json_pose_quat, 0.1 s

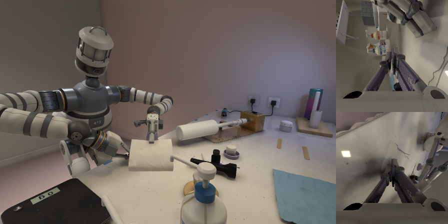R 480 -68 18, 34 71 -61, 27 55 79, 0. L 528 -26 86, 62 -74 -27, -18 20 -96, 1. Camera 915 -441 337, -58 78 -23, 80 60 1
{"right": {"position": [0.480, -0.068, 0.018], "rotation": [0.095, 0.202, 0.875, 0.430], "gripper": 0.000}, "left": {"position": [0.528, -0.026, 0.086], "rotation": [0.203, -0.274, 0.748, -0.569], "gripper": 0.001}}

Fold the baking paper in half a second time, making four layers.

{"right": {"position": [0.480, -0.068, 0.016], "rotation": [0.093, 0.203, 0.876, 0.428]}, "left": {"position": [0.521, -0.018, 0.080], "rotation": [0.204, -0.274, 0.748, -0.569], "gripper": 0.000}}
